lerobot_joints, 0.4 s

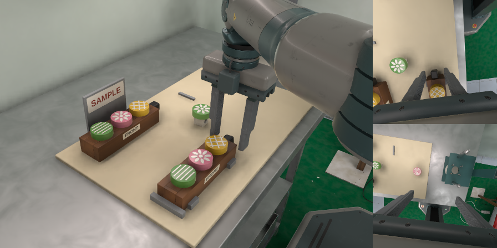R joints 113 7 -79 104 -65 97 -80, 436 72 244, 0 0 -100, 0 -100 0, 128. L joints -33 99 33 131 95 -84 -44, 401 444 43, 0 0 -100, -100 0 0, 56. Torso joints 617. Base. Camera 159 953 464, 46 -67 -58, -81 -59 4
{"right_j1.pos": 112.8, "right_j2.pos": 7.3, "right_j3.pos": -78.8, "right_j4.pos": 103.6, "right_j5.pos": -64.5, "right_j6.pos": 97.5, "right_j7.pos": -79.7, "right_grip.pos": 100, "left_j1.pos": -33.0, "left_j2.pos": 99.5, "left_j3.pos": 32.8, "left_j4.pos": 130.9, "left_j5.pos": 95.4, "left_j6.pos": -84.5, "left_j7.pos": -44.0, "left_grip.pos": 43, "t1.pos": 616.5, "forward.pos": 0.0, "left.pos": 0.0, "turn_left.pos": 0.0}

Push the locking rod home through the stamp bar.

{"right_j1.pos": 112.7, "right_j2.pos": 7.4, "right_j3.pos": -78.9, "right_j4.pos": 103.7, "right_j5.pos": -64.6, "right_j6.pos": 97.4, "right_j7.pos": -79.7, "right_grip.pos": 100, "left_j1.pos": -29.2, "left_j2.pos": 106.7, "left_j3.pos": 40.0, "left_j4.pos": 131.8, "left_j5.pos": 107.0, "left_j6.pos": -87.5, "left_j7.pos": -38.8, "left_grip.pos": 69, "t1.pos": 617.1, "forward.pos": 0.0, "left.pos": -0.1, "turn_left.pos": 0.0}
